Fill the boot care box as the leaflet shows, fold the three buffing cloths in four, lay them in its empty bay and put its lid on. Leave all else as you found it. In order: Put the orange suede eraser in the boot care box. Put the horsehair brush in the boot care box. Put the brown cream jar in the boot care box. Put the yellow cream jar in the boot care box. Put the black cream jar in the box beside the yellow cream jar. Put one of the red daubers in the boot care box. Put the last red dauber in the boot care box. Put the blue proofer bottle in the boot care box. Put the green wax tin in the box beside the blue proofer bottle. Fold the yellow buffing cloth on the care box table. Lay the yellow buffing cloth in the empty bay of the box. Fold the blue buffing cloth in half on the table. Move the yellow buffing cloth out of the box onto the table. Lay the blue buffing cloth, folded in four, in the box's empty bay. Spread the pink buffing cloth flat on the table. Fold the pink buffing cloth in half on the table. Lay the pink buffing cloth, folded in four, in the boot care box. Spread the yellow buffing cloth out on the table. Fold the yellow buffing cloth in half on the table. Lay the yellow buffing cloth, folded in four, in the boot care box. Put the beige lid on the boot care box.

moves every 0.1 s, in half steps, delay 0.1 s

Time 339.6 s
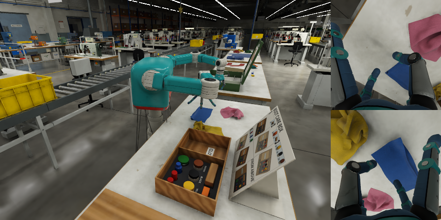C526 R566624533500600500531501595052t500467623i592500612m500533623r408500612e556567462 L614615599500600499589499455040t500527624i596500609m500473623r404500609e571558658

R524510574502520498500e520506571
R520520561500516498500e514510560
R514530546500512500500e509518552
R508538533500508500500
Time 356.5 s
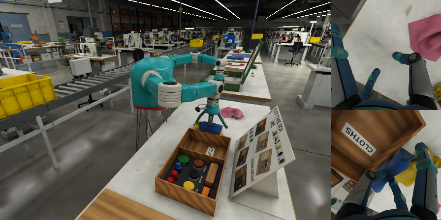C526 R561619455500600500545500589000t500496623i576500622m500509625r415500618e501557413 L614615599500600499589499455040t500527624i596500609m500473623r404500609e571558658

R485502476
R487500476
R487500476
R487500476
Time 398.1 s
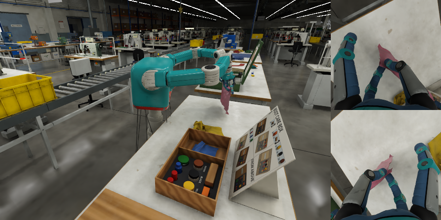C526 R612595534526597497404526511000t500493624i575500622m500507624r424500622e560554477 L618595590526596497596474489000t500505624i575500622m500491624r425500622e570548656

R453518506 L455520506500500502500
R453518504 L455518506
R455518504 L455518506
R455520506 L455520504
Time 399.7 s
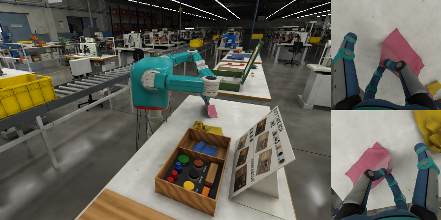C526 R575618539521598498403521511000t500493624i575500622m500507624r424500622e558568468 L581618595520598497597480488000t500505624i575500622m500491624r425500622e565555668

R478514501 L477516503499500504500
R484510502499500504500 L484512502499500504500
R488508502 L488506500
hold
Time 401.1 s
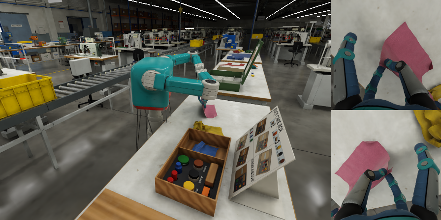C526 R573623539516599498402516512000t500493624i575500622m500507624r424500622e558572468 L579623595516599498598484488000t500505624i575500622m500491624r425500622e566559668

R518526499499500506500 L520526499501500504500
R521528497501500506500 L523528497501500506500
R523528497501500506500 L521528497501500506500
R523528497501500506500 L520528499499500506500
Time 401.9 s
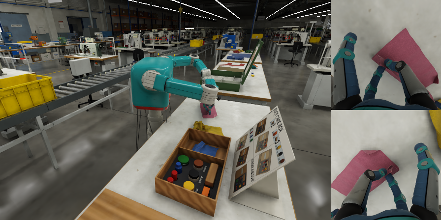C526 R581636538507600499401507512000t500493624i575500622m500507624r424500622e557579469 L588636594507600500599493488000t500505624i575500622m500491624r425500622e568567663

R508520499501500504500 L508522499499500504500
R508520499499500504500 L508522499501500504500
R508522497499500504500 L510522499501500504500
R510520499501500504500 L510520499501500504500
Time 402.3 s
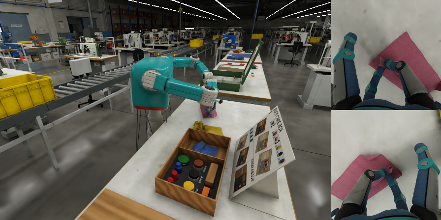C526 R584641537504600500401504512000t500493624i575500622m500507624r424500622e557582470 L590641594503600500599497488000t500505624i575500622m500491624r425500622e569570661

R510520499501500504500 L510518499499500504500
R510514499499500504500 L512514498499500504500
R512510498 L512510498
R514506498 L512506500
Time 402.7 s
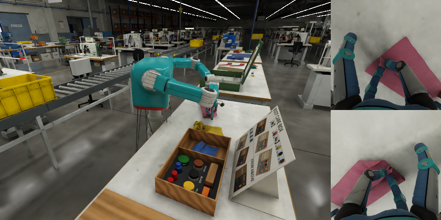C526 R586645537500600500401500512000t500494624i575500622m500507624r424500622e557584471 L593645593500600500599500488000t500505624i575500622m500491624r425500622e570572660

R514504498 L512504500
R514502500 L514502498
R514500500 L516500498
R514498498 L516500498
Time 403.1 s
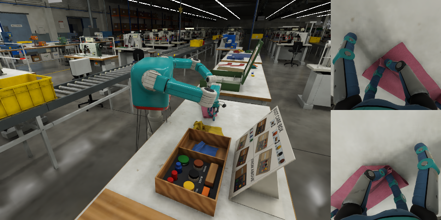C526 R590647537500600500401500512000t500494624i575500622m500507624r424500622e557584473 L597647593500600500599500488000t500505624i575500622m500491624r425500622e571574658

R514498498 L514498498
R514500498 L514498498
R512498498 L512498498
R512498498 L512498498
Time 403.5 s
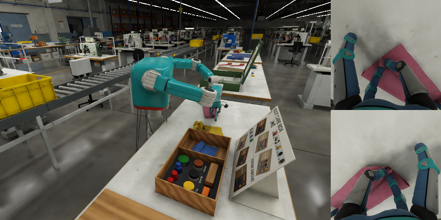C526 R593647536500600500401500512000t500494624i575500622m500507624r424500622e557584474 L600647593500600500599500488000t500505624i575500622m500491624r425500622e571574656

R512498498 L512498500
R512498500 L512498500
R510498499 L510498499
hold
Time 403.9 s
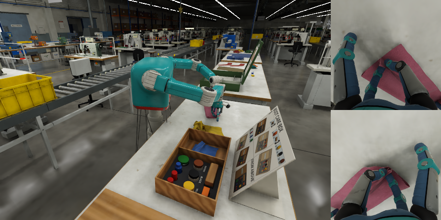C526 R596647536501600500401501512000t500494624i575500622m500507624r424500622e557584476 L603648592500600500599500488000t500505624i575500622m500491624r425500622e572574655

hold
hold
R498490500 L498490500
R498484500 L498484500
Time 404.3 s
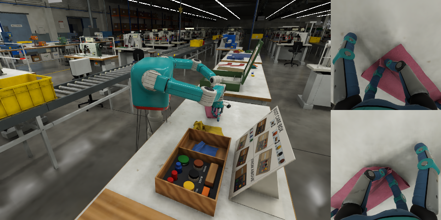C526 R597647536501600500401501512000t500494624i575500622m500507624r424500622e557584476 L604647592500600500599500488000t500505624i575500622m500491624r425500622e572574655

R496476499 L496476499
R496468501502500502500 L496468501e502478502
R496458501 L496458499
R494452501 L494452499
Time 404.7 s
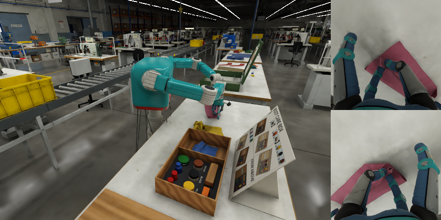C526 R596642536500600501401500512000t500494624i575500622m500507624r424500622e558582475 L603642592500600500599500488000t500505624i575500622m500491624r425500622e572571656

R492446501e505468493 L492446501
R490442501e505464493 L490444503
R486442500 L486442500
R482444501 L482444501
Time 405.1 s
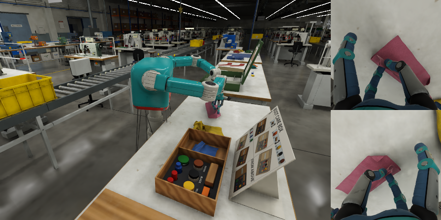C526 R594629536500600501401500512000t500494624i575500622m500507624r424500622e559574473 L601629592500600500599500488000t500505624i575500622m500491624r425500622e571564658

R473456502499500496500 L473456502501500496500
R467468506499500492500 L465470503499500492500
R465482503499500490500 L465482503497500490500
R469490504499500492500 L469490504499500492500
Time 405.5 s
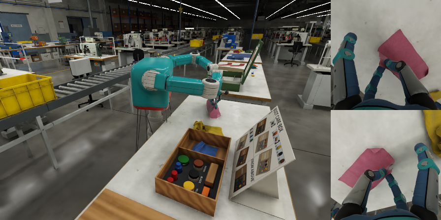C526 R588623537505600500401505512000t500494624i575500622m500507624r424500622e559571470 L595623593505600499599495488000t500505624i575500622m500491624r425500622e569560662

R475496503499500494500 L475494503499500494500
R484496502499500496500 L484496502
hold
hold
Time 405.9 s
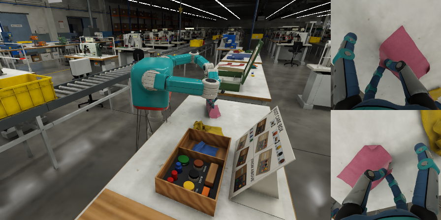C526 R585622537508600499401508512000t500493624i575500622m500507624r424500622e558570469 L592622593508600499599492488000t500505624i575500622m500491624r425500622e568559664

hold
hold
hold
L498496500500500498500
R494498501 L494498501
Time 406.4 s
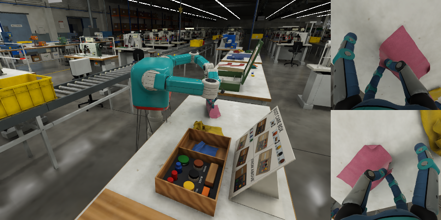C526 R585622537508600499401508512000t500493624i575500622m500507624r424500622e558570469 L592622593508600499599492488000t500505624i575500622m500491624r425500622e568559664

R490500501 L490500503500500500500
R482502501500500502500 L484502502500500502500
R475504503 L475504503501500504500
R467508504501500504500 L469506504501500504500
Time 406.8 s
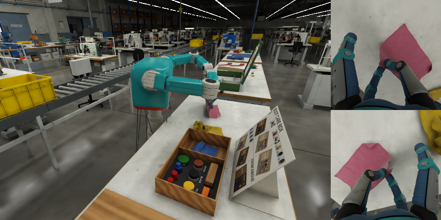C526 R582623538507600499401507512000t500493624i575500622m500507624r424500622e558571469 L589623594507600499599493488000t500505624i575500622m500491624r425500622e568560664

R461510505501500504500 L463508505501500504500
R457510506499500506500 L457510504499500504500
R453510506499500506500 L455512506499500506500
R453514508501500506500 L455514506501500506500
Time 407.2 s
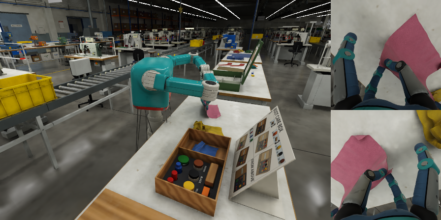C526 R573626539503600500401503512000t500494624i575500622m500507624r424500622e558574468 L580626595504600500599496488000t500505624i575500622m500491624r425500622e567561666

R455518506501500504500 L455516504501500506500
R457522504499500504500 L457520504501500504500e499504504
R457524504e498516502 L459524506e497508504
R459528504 L461526505
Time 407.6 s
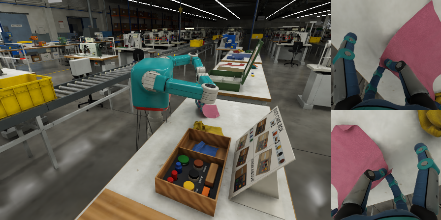C526 R563631540500600499401500512000t500494624i575500622m500507624r424500622e557578468 L571631596500600501599500488000t500505624i575500622m500491624r425500622e566563667

R463528507 L463526503
R463532505 L463532503
R469526504 L467528504
R473524502 L469524504
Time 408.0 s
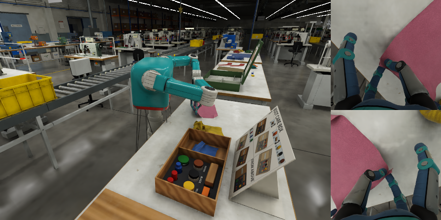C526 R556638541500600500401500512000t500494624i575500622m500507624r424500622e556582469 L563638597500600501599500488000t500505624i575500622m500491624r425500622e566568668

R477520503 L475520503
R479518503 L480518501
R481518503 L482518501
R482518501 L481518503
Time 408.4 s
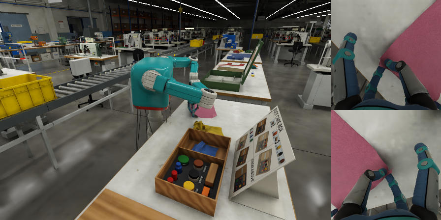C526 R551643541500600500401500512000t500494624i575500622m500507624r424500622e556586470 L559642597500600501599500488000t500505624i575500622m500491624r425500622e566572667

R482518501 L481518503
R486516502 L484516502
R490512501 L486514500
R494510499 L490512501
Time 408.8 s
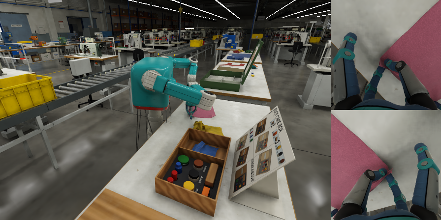C526 R548647542500600500401500512000t500494624i575500622m500507624r424500622e555588470 L556646598501600500599500488000t500504624i575500622m500491624r425500622e565575667

R496510499 L494510501
R498510502 L498510502
R500508502 L500508500
R500504500 L500506500
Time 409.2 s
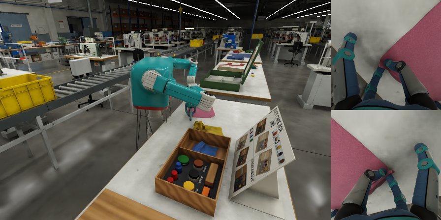C526 R548649542500600500401500512000t500494624i575500622m500507624r424500622e555590471 L555649598500600501599500488000t500504624i575500622m500491624r425500621e565577667

hold
hold
R498500500500500498500t500511493i503500499m500483489r498500499 L498504502t500489493i502500499m500517489r498500499
R496500497t500499497i511500495m500496495r490500495 L496504501t500502497i509500495m500505495r490500495
R494500497t500486499i517500490m500512498r484500490 L494504501500500502500t500515500i517500490m500490499r487500493
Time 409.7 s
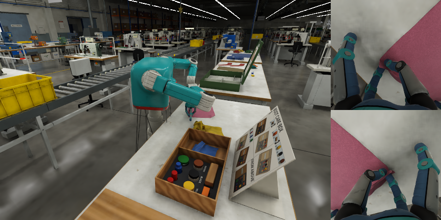C526 R548649542501600500401501512000t500493624i576500621m500507624r424500621e555590470 L555649598501600500599499488000t500504623i576500621m500491624r424500621e565577667

R494500499t500482500m500518500r485500490 L494502501t500519500m500485500r483500489
R494498501t500483501i511500492m500519501r489500492 L494500501t500521501i511500493m500481501r487500491
R494498501i507500494m500511501r493500495 L494498501t500518501i507500494m500483501
R494498501t500494500i505500496m500506500r495500496 L494500501t500513501m500487501r496500496
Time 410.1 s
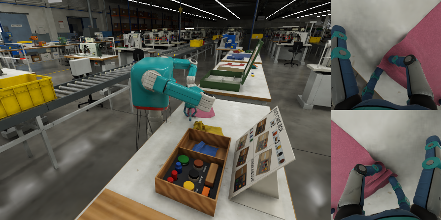C526 R547650542501600500401501512032t500476623i592500612m500522623r407500611e554590470 L554649598500600500599500488029t500522622i593500611m500479622r406500611e565577668

R494498501m500504501 L496500501t500509501i502500498m500491501
R494498501 L496500501t500499500m500502500r499500500
R494498501t500503499m500497499 L494500501t500490498i501500499m500512497r502500502
R494498501t500509497i497500503m500489496r501500500 L494500501t500485496i498500502m500519494r503500503
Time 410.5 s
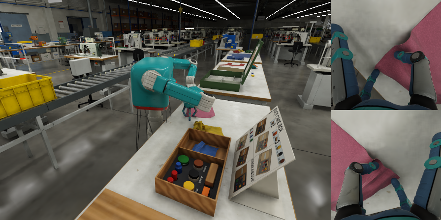C526 R546650542501600500401501512039t500472623i596500608m500525623r406500610e555590471 L553649598500600500599500488045t500530622i593500611m500472622r405500609e565577668

R494498501t500513496i495500504m500484494r503500503 L494500501i495500504r505500504e502496500
Ri495500504r505500504 L494498501t500493498i495500504r505500504
R496498501t500495503i502500498m500508504r497500497 Lt500498500i495500504m500503500r505500504
R494498501m500513505 L494496501t500501502i496500503m500498503r505500504
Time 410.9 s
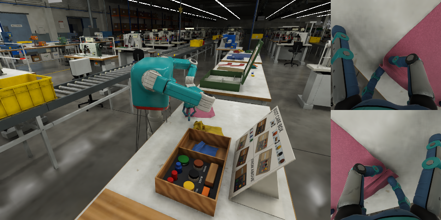C526 R545650542501600500401501512013t500484619i592500612m500511618r410500614e554591471 L552649599500600500599500488013t500515619i589500615m500489617r409500613e565577667

R494498501r494500495 Lt500503503m500495504r506500504
R496498499 L496498499i500500499r506500504
Lt500501501i503500498m500497502r503500502
Rm500502501 Li504500497r500500499
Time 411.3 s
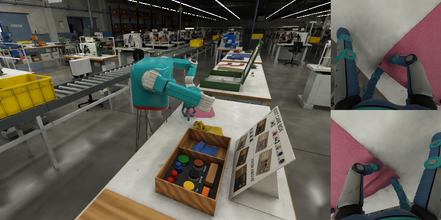C526 R544650542501600500401501512034t500476623i596500609m500524623r404500609e554591471 L551649599500600500599500488018t500517621i585500617m500486620r415500617e565577667

Rt500499500m500502501 Lt500501501i506500495m500498501r497500498
Li506500496m500498501r495500497
Rm500503501 Lt500502501i505500496r494500496
Rt500499500 Li505500496m500498501r495500497
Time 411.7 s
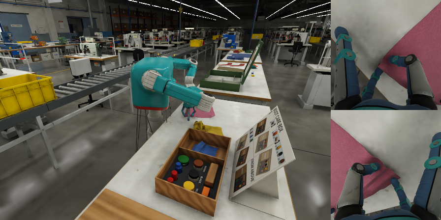C526 R544649542501600500401501512035t500475623i596500609m500524623r404500609e554591471 L551649599500600500599500488020t500517621i590500614m500484621r412500615e565577667

Lt500502501r496500497
Lm500498501
R498492500m500503501 L498498500t500503501i501500499m500496501r498500498
R498482500 L498498502498500500500t500507501i502500498m500492501r497500498
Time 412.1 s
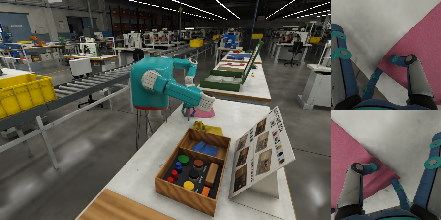C526 R544649542500600500401500512037t500475623i596500609m500525623r404500609e555591471 L551649599500600500599500488021t500518622i593500611m500483622r408500612e565577667

R500474502m500501500 L496496501t500511501i503500497m500489501r497500497
R500468502t500498500m500501500 Lt500510501m500489501r497500497
R503466505502498500500t500493500m500506499 Lt500508501m500492501
R511470510504496503500t500493500 L496498499t500503500
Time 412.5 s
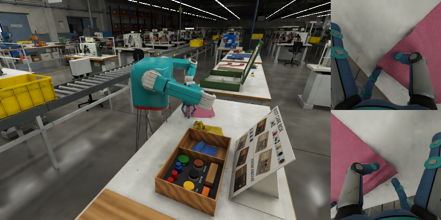C526 R544644542501600500401501512040t500474623i596500609m500527624r404500609e555588471 L550649599500600499599500488041t500528623i595500609m500473623r405500609e565577668

R521478523504490503500m500505500
R534484535506484501500 L496498501m500498500
R542486544508478501500 L496498501
R550488549510474503500
